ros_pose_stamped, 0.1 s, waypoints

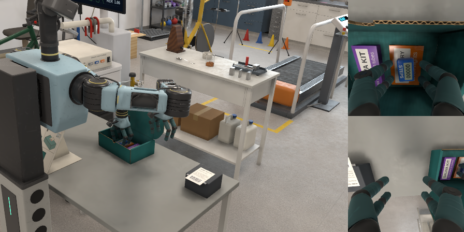R 454 -221 186, 0 0 -100, 6 100 0, 67, tips 18 -42 131, 19 41 131, -19 41 131, -19 -41 131. L 473 59 37, 0 0 -100, 6 100 0, 52, tips 19 34 131, 19 -34 131, -19 -34 131, -19 34 131. Base. Camera -728 -1196 968, 72 56 -41, 64 -77 7
right_pose: {position: {x: 0.4541, y: -0.2207, z: 0.1859}, orientation: {x: 0.029, y: 1.000, z: 0.002, w: 0.001}}
right_gripper: {position: 0.0669}
right_thumb: {thumb_x: 0.0185, thumb_y: -0.0416, thumb_z: 0.1310}
right_index: {index_x: 0.0186, index_y: 0.0415, index_z: 0.1312}
right_middle: {middle_x: -0.0186, middle_y: 0.0414, middle_z: 0.1313}
right_ring: {ring_x: -0.0186, ring_y: -0.0414, ring_z: 0.1311}
left_pose: {position: {x: 0.4725, y: 0.0587, z: 0.0372}, orientation: {x: 0.029, y: 1.000, z: 0.001, w: 0.002}}
left_gripper: {position: 0.0523}
left_thumb: {thumb_x: 0.0186, thumb_y: 0.0343, thumb_z: 0.1311}
left_index: {index_x: 0.0186, index_y: -0.0343, index_z: 0.1315}
left_middle: {middle_x: -0.0186, middle_y: -0.0335, middle_z: 0.1310}
left_ring: {ring_x: -0.0186, ring_y: 0.0344, ring_z: 0.1311}
base: {forward: 0.0000, left: 0.0000, turn_left: 0.000}

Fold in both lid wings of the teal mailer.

right_pose: {position: {x: 0.4542, y: -0.2208, z: 0.1863}, orientation: {x: 0.029, y: 1.000, z: 0.002, w: 0.001}}
right_gripper: {position: 0.0674}
right_thumb: {thumb_x: 0.0185, thumb_y: -0.0424, thumb_z: 0.1310}
right_index: {index_x: 0.0186, index_y: 0.0416, index_z: 0.1311}
right_middle: {middle_x: -0.0186, middle_y: 0.0415, middle_z: 0.1312}
right_ring: {ring_x: -0.0186, ring_y: -0.0412, ring_z: 0.1312}
left_pose: {position: {x: 0.4730, y: 0.0590, z: 0.1080}, orientation: {x: 0.029, y: 1.000, z: 0.002, w: 0.001}}
left_gripper: {position: 0.0519}
left_thumb: {thumb_x: 0.0186, thumb_y: 0.0342, thumb_z: 0.1311}
left_index: {index_x: 0.0186, index_y: -0.0339, index_z: 0.1314}
left_middle: {middle_x: -0.0186, middle_y: -0.0339, middle_z: 0.1311}
left_ring: {ring_x: -0.0186, ring_y: 0.0349, ring_z: 0.1311}
base: {forward: 0.0002, left: 0.0001, turn_left: 0.000}
